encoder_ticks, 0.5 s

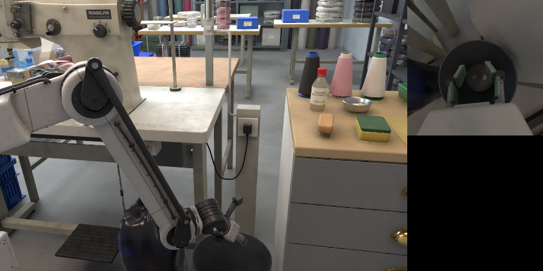R joints 57 78 159 25 58 139, 554 -635 406, 58 -25 -77, -39 -92 0, 48. Torso joints 113. Base. Camera -325 -711 1173, 90 18 -41, 19 -98 -2
2692,2932,3853,2327,2711,3629,48,113,0,0,2048

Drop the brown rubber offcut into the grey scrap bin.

2701,2856,3840,2332,2715,3620,97,113,0,0,2048
